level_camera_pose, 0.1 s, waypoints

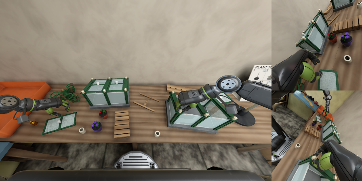R 245 439 246, -1 100 -1, -99 -1 14, 4, tips 16 32 124, 16 59 126, 7 44 66, -10 41 59, -21 40 53. L -450 509 269, 0 100 0, -65 0 -76, 29, tips 15 -25 124, 24 -69 126, 6 -69 125, -10 -40 66, -21 -39 60. Base. Head 0 49. Camera 651, 0 75 66, 100 0 0
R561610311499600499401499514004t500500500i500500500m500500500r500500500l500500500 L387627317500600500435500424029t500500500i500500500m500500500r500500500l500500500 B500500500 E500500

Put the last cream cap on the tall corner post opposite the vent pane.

R561611311499600500401499514000t501506499i501494499 Li500500499r500501500l500500499 E501500
